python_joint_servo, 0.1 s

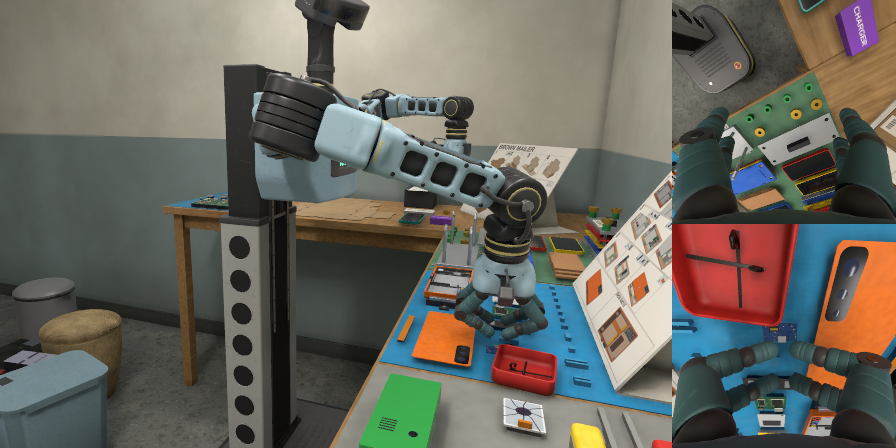R joints 103 67 -120 96 103 -67 -159, 470 -333 16, -1 17 -98, -100 -4 0, 9, tips 19 -12 109, 19 13 109, -19 12 109, -19 -12 109. L joints 33 107 -26 130 106 -87 -89, 331 369 154, 0 0 -100, 50 87 0, 112, tips 19 66 131, 19 -66 131, -19 -66 131, -19 66 131. Torso joints 627. Base. Camera 448 -1014 321, -32 92 -21, 94 33 1
right.servo_j([1.797, 1.166, -2.097, 1.675, 1.802, -1.177, -2.769])
right.gripper.move(0.009)
right.move_thumb(0.019, -0.012, 0.109)
right.move_index(0.019, 0.013, 0.109)
right.move_middle(-0.019, 0.012, 0.109)
right.move_ring(-0.019, -0.012, 0.109)
left.servo_j([0.578, 1.867, -0.461, 2.265, 1.849, -1.514, -1.554])
left.gripper.move(0.112)
left.move_thumb(0.019, 0.066, 0.131)
left.move_index(0.019, -0.066, 0.131)
left.move_middle(-0.019, -0.066, 0.131)
left.move_ring(-0.019, 0.066, 0.131)
torso.move(0.627)
base.move(0.000, 0.000, 0.000)

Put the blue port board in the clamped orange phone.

right.servo_j([1.764, 1.143, -2.101, 1.660, 1.797, -1.142, -2.764])
right.move_middle(-0.019, 0.013, 0.109)
right.move_ring(-0.019, -0.013, 0.109)
